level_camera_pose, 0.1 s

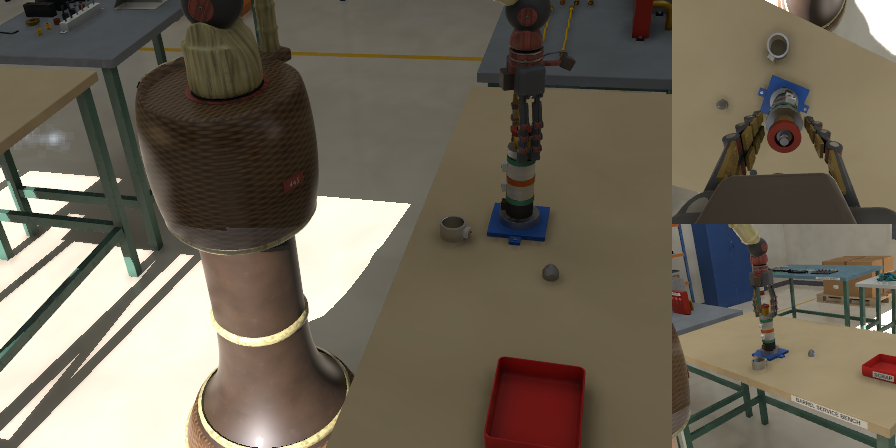R 306 782 1430, 0 100 0, -11 0 99, 66. Base. Camera 978, -5 55 83, 100 9 0
R577695607500600500489500599066 B500500500

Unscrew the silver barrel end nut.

R577695608500600499502501600047
